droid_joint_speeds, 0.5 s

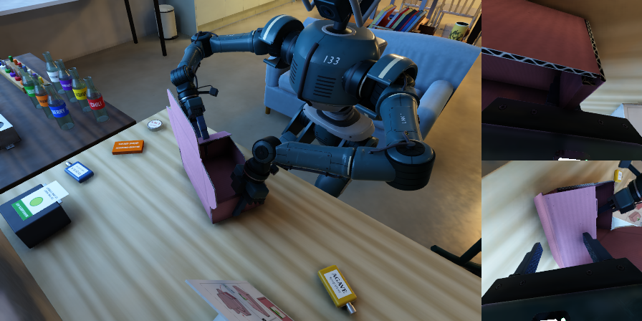R joints 71 57 -74 108 -74 56 -129, 463 -126 85, 13 69 -72, 13 70 70, 79. L joints 91 39 -104 105 -115 64 -117, 524 136 23, 42 -8 -91, 19 98 0, 9. Torso joints 264. Base. Camera 824 527 671, -46 -57 -68, -79 61 2

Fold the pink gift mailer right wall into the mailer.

[0.05, -0.20, -0.09, -0.05, -0.13, -0.08, 0.16, 0.28, 0.00, 0.00, 0.00, 0.00, 0.00, 0.00, 0.00, 1.00, 0.000, 0.000, 0.000, 0.000]
